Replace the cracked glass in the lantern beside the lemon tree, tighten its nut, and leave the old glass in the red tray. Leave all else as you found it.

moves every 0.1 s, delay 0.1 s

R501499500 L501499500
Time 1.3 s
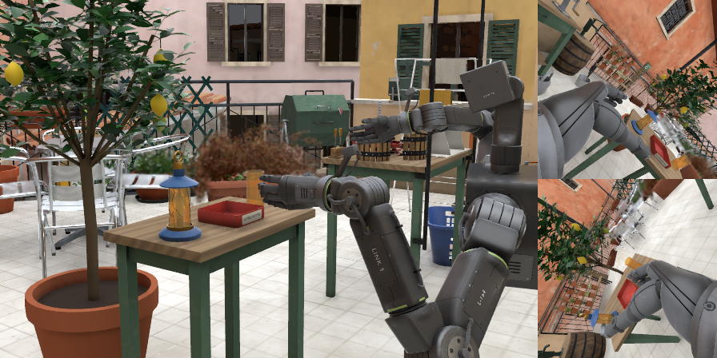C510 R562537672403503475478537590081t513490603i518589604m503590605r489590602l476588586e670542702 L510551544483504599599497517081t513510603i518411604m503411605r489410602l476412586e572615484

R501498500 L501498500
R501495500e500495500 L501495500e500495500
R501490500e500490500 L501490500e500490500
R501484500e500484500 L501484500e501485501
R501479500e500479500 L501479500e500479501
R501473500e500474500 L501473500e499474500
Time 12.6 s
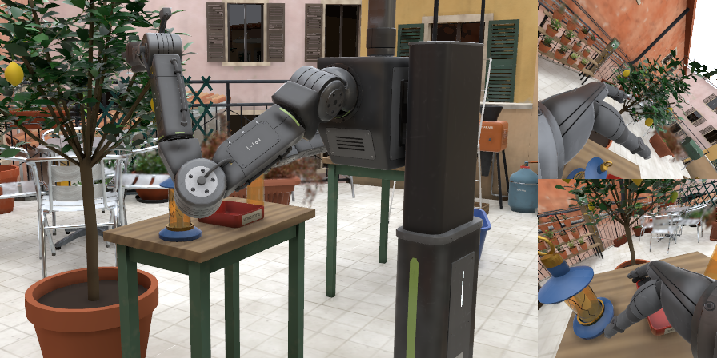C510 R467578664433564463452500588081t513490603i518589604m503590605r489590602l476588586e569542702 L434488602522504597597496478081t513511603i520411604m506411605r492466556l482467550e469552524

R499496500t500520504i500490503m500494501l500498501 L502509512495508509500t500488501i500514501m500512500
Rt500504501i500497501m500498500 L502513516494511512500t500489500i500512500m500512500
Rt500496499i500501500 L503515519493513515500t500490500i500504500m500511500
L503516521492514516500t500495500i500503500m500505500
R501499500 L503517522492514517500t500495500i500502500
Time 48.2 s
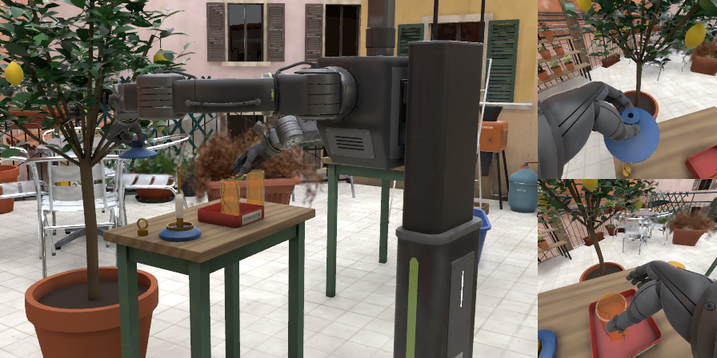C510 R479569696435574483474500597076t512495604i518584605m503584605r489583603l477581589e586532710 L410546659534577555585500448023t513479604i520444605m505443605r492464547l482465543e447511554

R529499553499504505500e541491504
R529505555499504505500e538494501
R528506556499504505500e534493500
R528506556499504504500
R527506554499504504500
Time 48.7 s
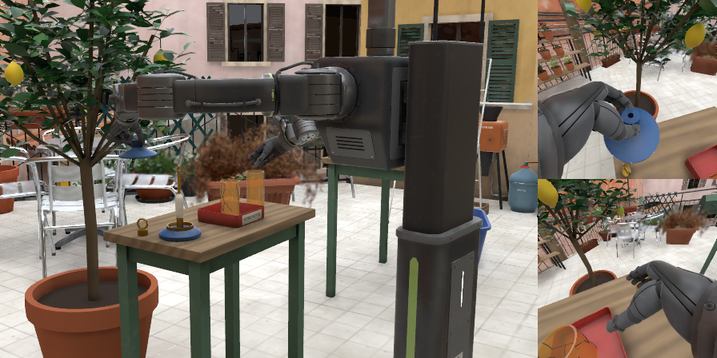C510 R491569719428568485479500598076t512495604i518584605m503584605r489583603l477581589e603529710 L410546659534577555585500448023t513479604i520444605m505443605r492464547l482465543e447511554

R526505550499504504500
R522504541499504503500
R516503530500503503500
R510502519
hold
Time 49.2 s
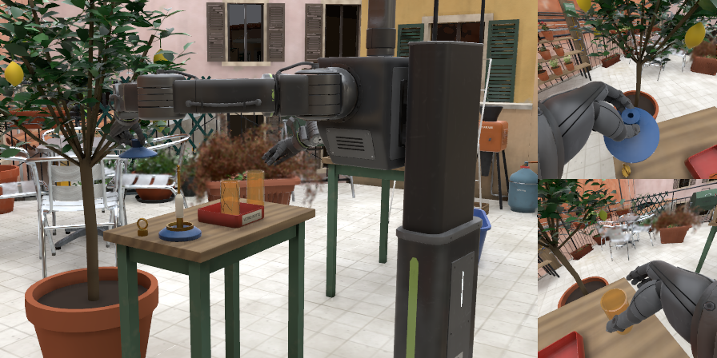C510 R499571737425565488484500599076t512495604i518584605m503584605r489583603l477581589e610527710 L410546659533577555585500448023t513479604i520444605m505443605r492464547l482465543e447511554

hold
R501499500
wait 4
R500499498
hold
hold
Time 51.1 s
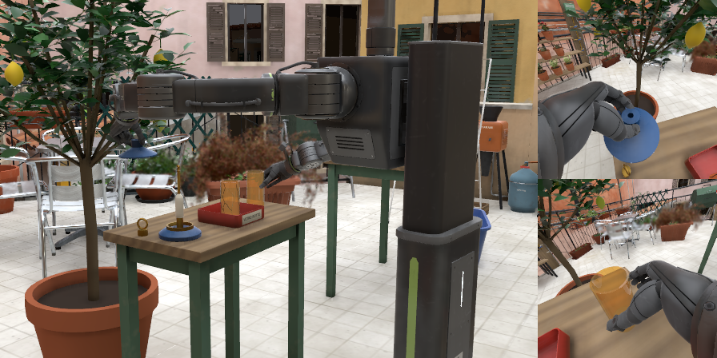C510 R492591738424564488485500599073t512496605i518582605m503583605r489583602l477580590e600538707 L410546659533577555585500448023t513479604i520444605m505443605r492464547l482465543e447511554

R492517498
R495509498
hold
hold
Lt502487497
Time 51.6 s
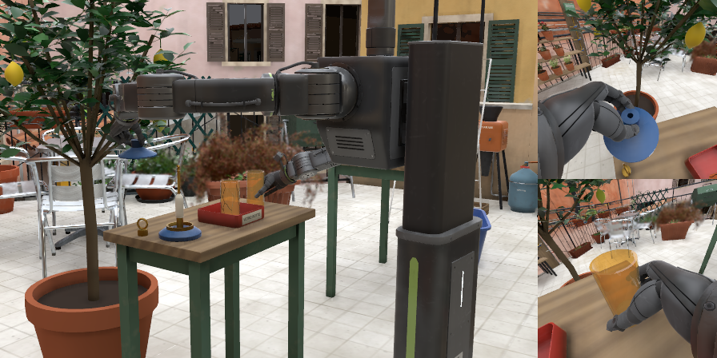C510 R489598738424564489485500599073t512496605i518582605m503583605r489583602l477580590e595544705 L410546659533577555585500448023t511478604i520444605m505442605r492464547l482465543e447511554

hold
hold
Rt500505500i500494500m500495500r500495500l500494502
Rt500511500i500489500m500489500r500490500
Rt500511500i500489500m500488500r500489500l500495501
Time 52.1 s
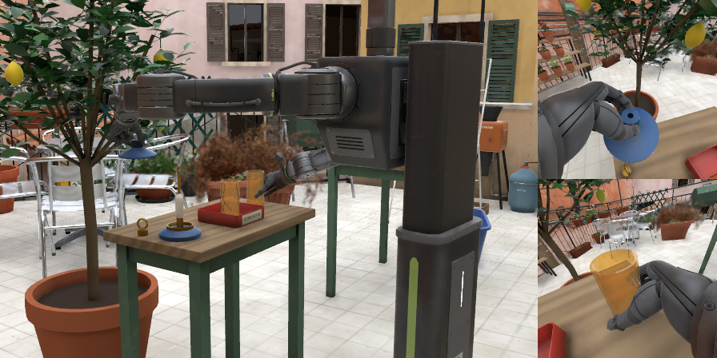C510 R489598738424564489485500599063t513501605i518576605m503578605r489578603l478573592e595544705 L410546659534577555585500448023t512479604i520444605m505443605r492464547l482465543e447511554

Rt500502500i500499500m500499500r500495500l499501499
Rt500505500i500498500m500501500r500497500l499501499
Rt501512500i499496500m500500499l499502499
R501494500t501516499i499492500m500495499r500497500l499500499
R501485500i500490500m500494500r500496500l499499499 Lt503486497m500507498
R499470497r500498499l499500498
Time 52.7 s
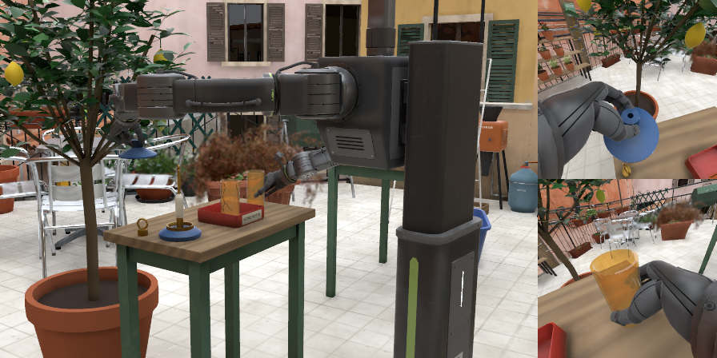C510 R489597738424564489485500599052t513508605i517573605m503574605r489571603l477568593e596543706 L410546659534577555585500448023t512479604i520444605m505443605r492464547l482465543e447511554

R497455492t500514498i500490499r501498499l499501498e504475511
R492447483500498500500
R485448470500496500500r500498500
R479454459500495500500
R474462451500494500500e481490503
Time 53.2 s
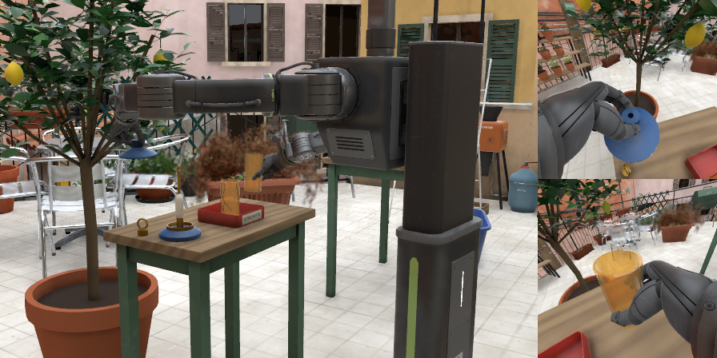C510 R486578731425564487483500599052t512508604i518571605m503573606r489570602l476569592e596534709 L410546659534577555585500448023t513479605i520444605m505443605r492464547l482465543e447511554

R471466447500494500500e475492502
R471468446500493500500
R471469445500493500500
R471470445500493500500
R470470445500493500500t502515499e463495496
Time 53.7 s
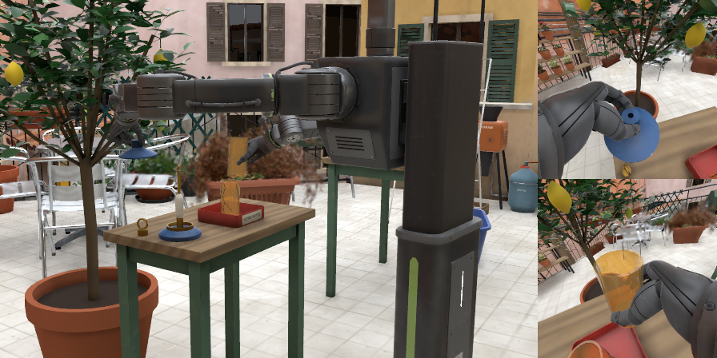C510 R474566711426565481475500597052t512508604i518571605m503573606r489570602l476569592e587532710 L410546659534577555585500448023t513479605i520444605m505443605r492464547l482465543e447511554

R471470446499493500500e460492494
R471469446500493501500e458491492
R471469446500494501500e456491489
R471470445500494501500e456491487
R471471445500493500500e455489484
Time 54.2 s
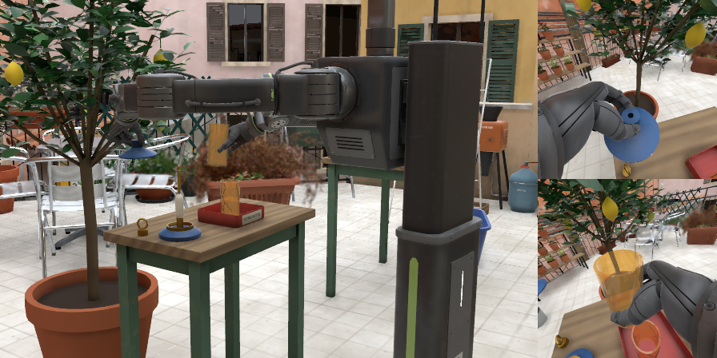C510 R460552685428564473465500594052t513508604i518571605m503573606r489569602l476569592e567528706 L410546659534577555585500448023t513479605i520444605m505443605r492464547l482465543e447511554

R470475444500493500500e454490480
R470482443500493500500e454493476
R470490443500494501500e455496472
R472498446500494501500
R476503454500495501500
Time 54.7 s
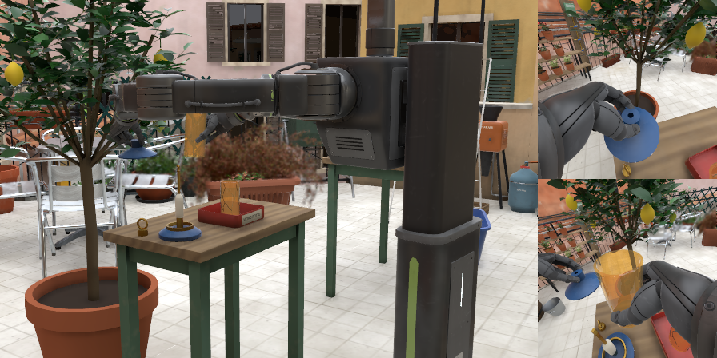C510 R446544661431565467456500590052t513508604i518571605m503573606r489569602l476569592e547526696 L410546659534577555585500448023t513479605i520444605m505443605r492464547l482465543e447511554

R483505465500496500500
R490503478
hold
hold
R502499499
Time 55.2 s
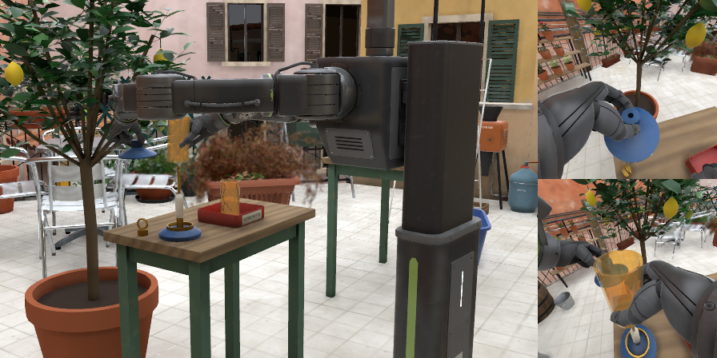C510 R440546649433565464452500588052t513508604i518571605m503573606r489569602l476569592e541527690 L410546659534577555585500448023t513479605i520444605m505443605r492464547l482465543e447511554

hold
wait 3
R502499501
R503499501
hold
hold
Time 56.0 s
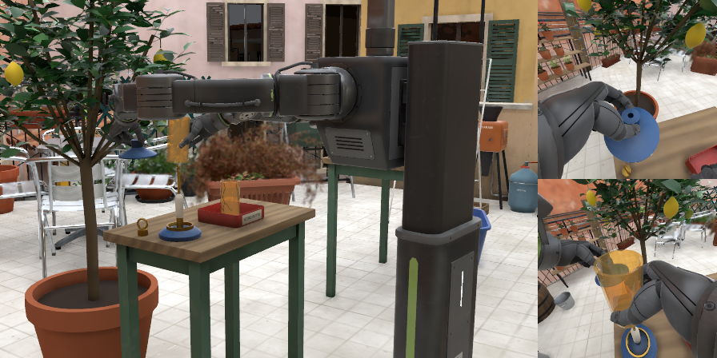C510 R440546649433565464452500588052t513508604i518571605m503573606r489569602l476569592e541527689 L410546659534577555585500448023t513479605i520444605m505443605r492464547l482465543e447511554

hold
R501507500501500499500
R501516500502500498500e498503497
R500530500503500496500e498508495
R500541500503500495500e498514493
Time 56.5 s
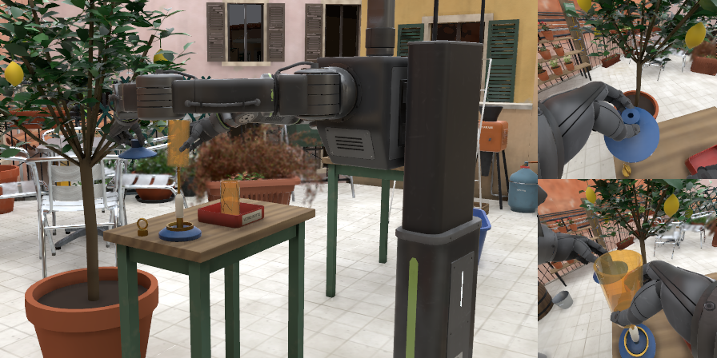C510 R440549649434566465452499588052t513508604i518571605m503573606r489569602l476569592e541528689 L410546659534577555585500448023t513479605i520444605m505443605r492464547l482465543e447511554

R501551500e500520492
R501556500 L503498500
R502558500 L509498498
R502558500 L517498494
R503553500t500515499m501496499e503526488 L528498490499500501500t501486496
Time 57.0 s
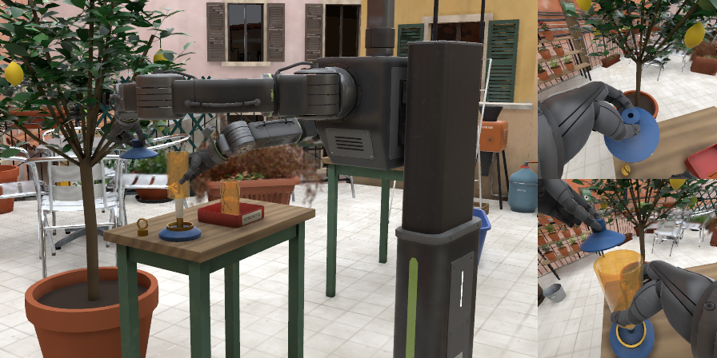C510 R439575649437569466452499588052t513508604i518571605m503573606r489569602l476569592e542540685 L412546658533577555585500448023t513479605i520444605m505443605r492464547l482465543e448511552

R503545500e502520489 L538499487
R503534500 L546500484499500502500
R502524500 L551502482499501502500
R502517500 L550503483499501502500
R501512500 L544504485
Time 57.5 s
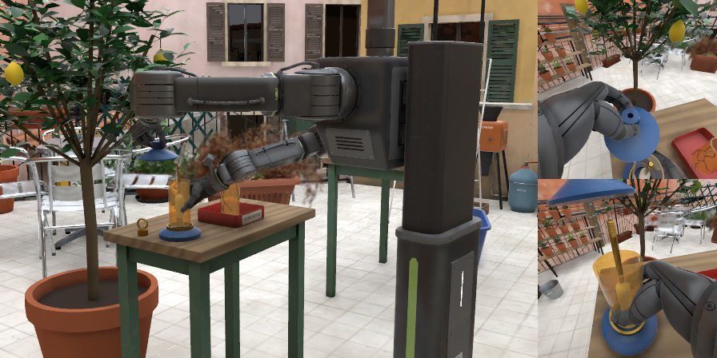C510 R440590649437569466452499588052t512507605i518571605m504573605r489570602l476569592e543547681 L430547652531578554585502448023t512478604i520444605m505442605r492464547l482465543e449510541

R502508501499500502500 L534504489
R502504501498500504500 L524504492499500500500
R502502501497500505500 L514502496
R502502500496500505500 L507501498
hold
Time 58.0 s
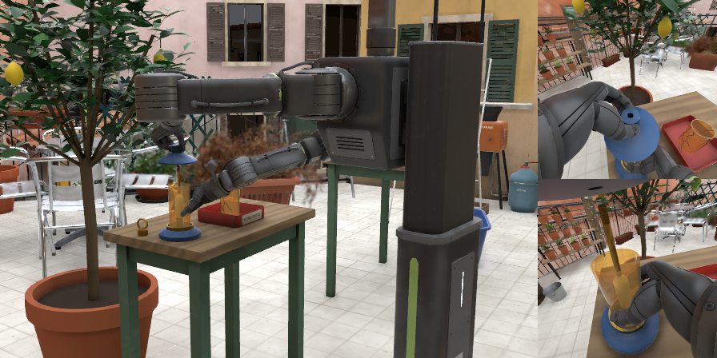C510 R440592649433565464452499588052t513507605i518571605m504572605r489569602l476569592e545549680 L439548648531579553586502448023t512478604i520444605m505442605r492464547l482465543e450511537

R502501500498500502500
hold
R501501501
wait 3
L501499501
hold
hold
Rt498516498m499496499r501499500
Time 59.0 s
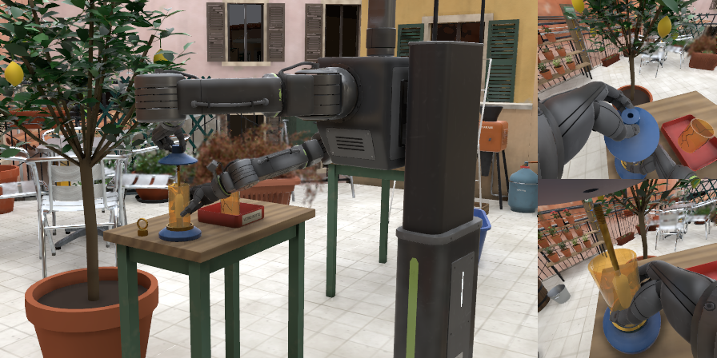C510 R440592649432563463452500588052t513507605i518571605m504572605r490569602l476569592e546550680 L439548649531579553585501448023t512478604i520444605m505442605r492464547l482465543e450511537

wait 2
L502500501
L502501501499500501500
L502506501e499499503
L502512500e499500504
L501518500
L501523500
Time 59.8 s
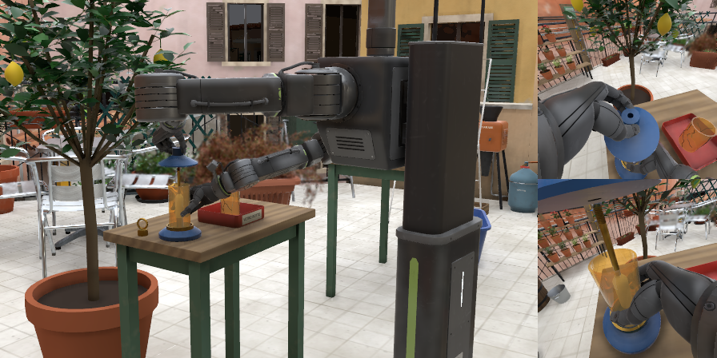C510 R440592649432563463452500588052t513507604i518571605m503572604r490570602l476569592e546550680 L440551649530580552585502448023t512478604i520444605m505442605r492464547l482465543e450511538

L501527500
L502528500
L502524500
L501518500
L501510500
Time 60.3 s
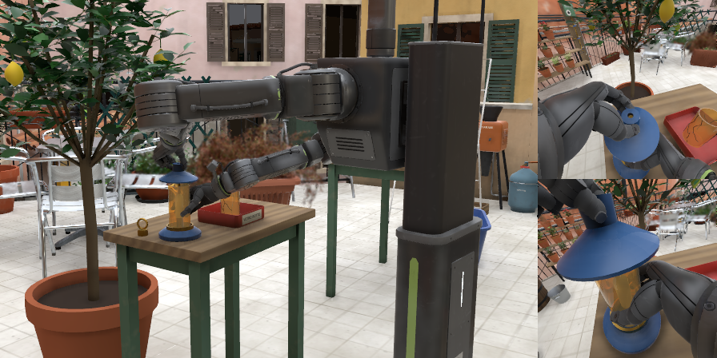C510 R440592649432563463452500588052t513507604i518571605m503572604r490570602l476569592e546550681 L440562649531579552585502448023t512478604i520444605m505442605r492464547l482465543e450515539

hold
hold
Rt497515499m500496500
hold
hold
Lt501493499i500503500m500504499
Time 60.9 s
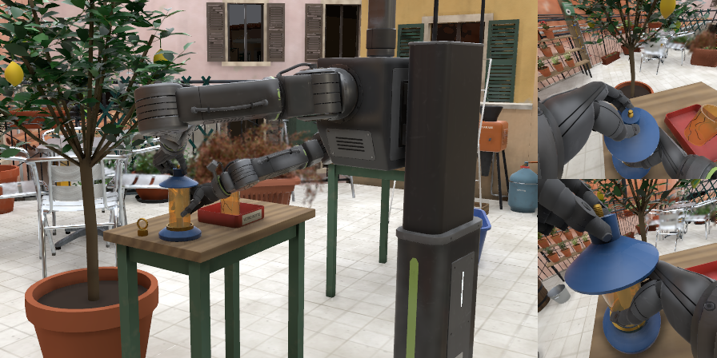C510 R440592649432563463452500588052t513507605i518571605m504572605r490570602l476569592e546550681 L440564649530580552585502448024t513479605i520443605m505442605r492464547l482465543e450516539

L501499500t499500500i500501500m500501500
L500499499t500501500i500499500m500499500
L500497498t500501500i500498500m500498500
L498491495t500501500i500498500m500497500
L494485491500501501500t500502500i500497500m500497500
L487483492499505503500t500508500i499491500m500492500r500500501l500501502
L481486495497510505500t500512500i499488500m500489500r500502505
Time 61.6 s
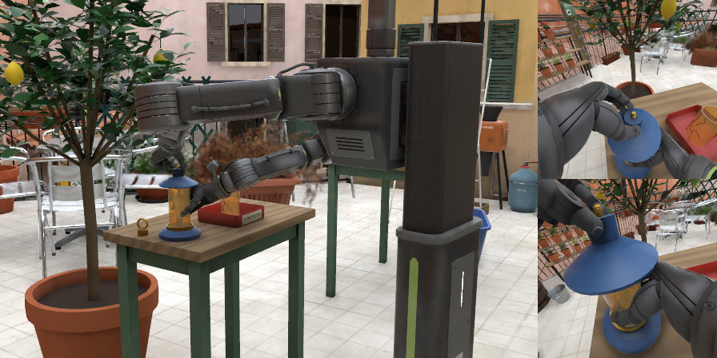C510 R440592649432563463452500588052t513507605i518571605m504572605r490570602l476569592e546550681 L439562647530580552585502448029t512481605i521440606m505439605r492464547l482465543e450515537

L476493502496514507500r500501504l501502505
L473498507495517509500l500501502
L472502510495518511500r500500502l500500501
L472502512495519512500l500500501e495497525
L473504511495519512500r500500502e495500528
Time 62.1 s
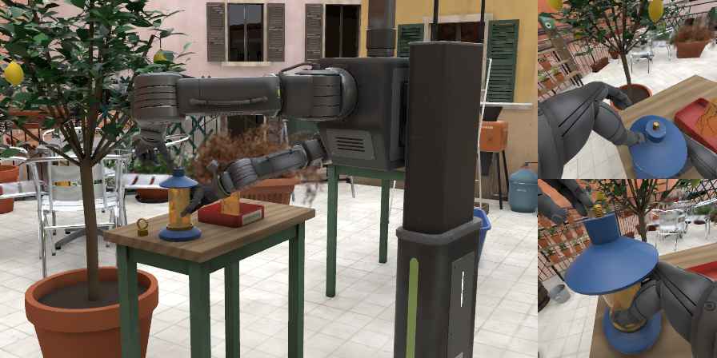C510 R440592649432563463452500588052t513507605i518571605m504572605r490570602l476569592e546550681 L427560648531586540571507430052t512493605i520428606m505428605r492466552l482467547e449511543

L474505511495519511500e496506530
L478508510495519511500r500500502l500500501
L482511509495519511500l500500501
L487516507495520511500l500500501
L491519505495520511500r500501501l501500501
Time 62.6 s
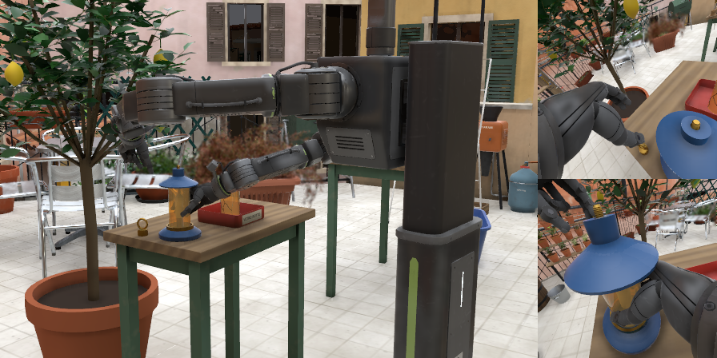C510 R440592649432563463452500588052t513507605i518571605m504572605r490570602l476569592e546550680 L416563652526593525547510412052t512493605i520428606m505428605r492466555l482467549e448515555

L495524504495519512500
L498527503495519512500
L501529502494519512500l500500501
L502530501494519511500
L503530501494519511500
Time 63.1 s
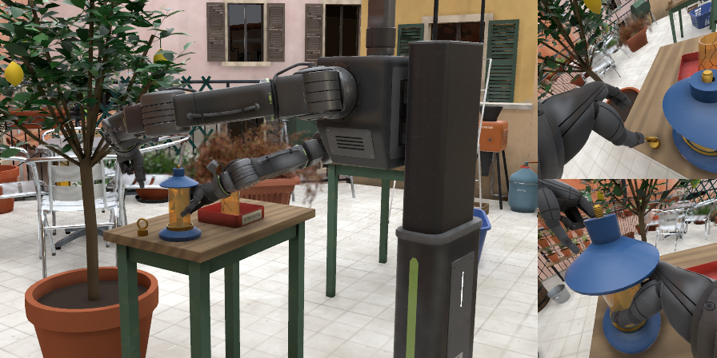C510 R440592649432563463452500588052t513507605i518571605m504572605r490570602l476569592e546550680 L414575653515598511518508402052t512493605i520428606m505428605r492467556l482467550e449522564

L502530501495519511500
L502530500495518510500
L503528501496516509500
L503525501497511507500
L502521500498506504500e504508513
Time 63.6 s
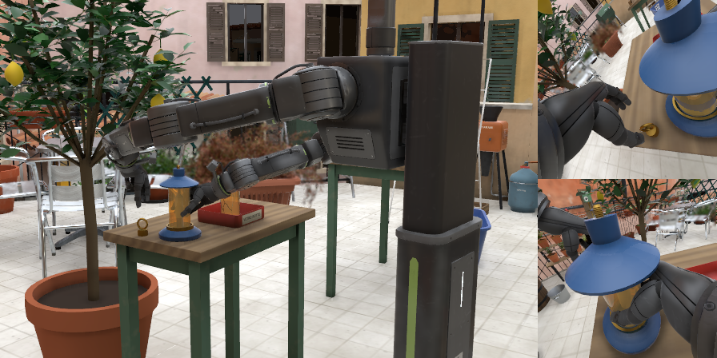C510 R440592649432563463452500588052t513507605i518571605m504572605r490570602l476569592e546550680 L414588653503600502491502400052t512493605i520428606m505428605r492467556l482467550e451528571

L501514500
hold
hold
hold
hold
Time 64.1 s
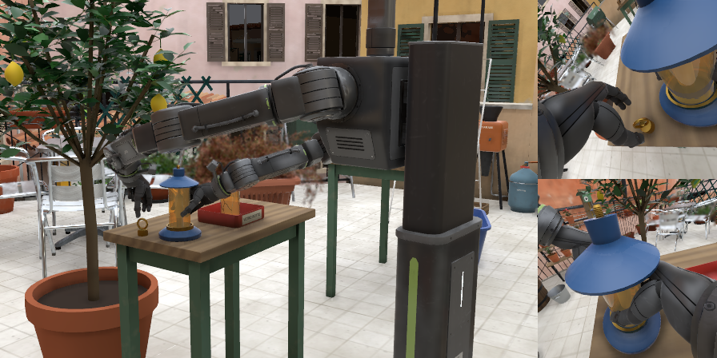C510 R440592649432563463452500588052t513507605i518571605m504572605r490570602l476569592e546550680 L414593653500600500487500401052t512493605i520428606m505428605r492467556l482467550e451529573

hold
hold
L501498499
hold
hold
L502499500
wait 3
L501507500t500496500i500504500m500504500
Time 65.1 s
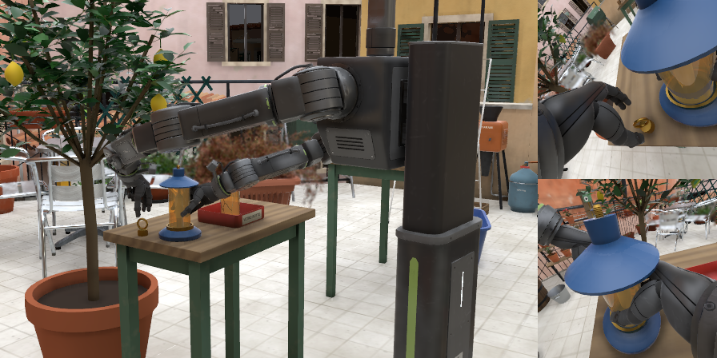C510 R440592649432563463452500588052t513507605i518571605m504572605r490570602l476569592e546550680 L414592652500600500487500401052t512493605i520428606m505428605r492467556l482467550e451529572

L501517500i500502500m500502500
L501527500t500499500m500502500
L501532499t500498500i500501500m500502500
L502528500t501492499i500504499m500505499r500499498l500500499
L502522499t500498500i500501500m500501500r499500500l500501500
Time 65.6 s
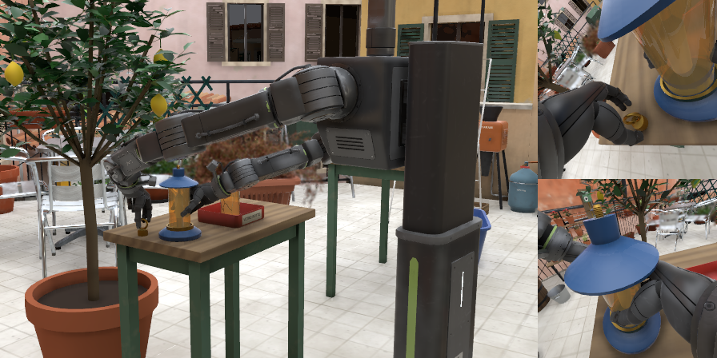C510 R440592649432563463452500588052t513507605i518571605m504572605r490570602l476569592e546550680 L414603652501600500487500401043t513488605i519432605m505433605r492466555l482467550e454535577

L502513500t500501500i501500500
Li500499500r500500501
hold
Ll500499500
hold
hold
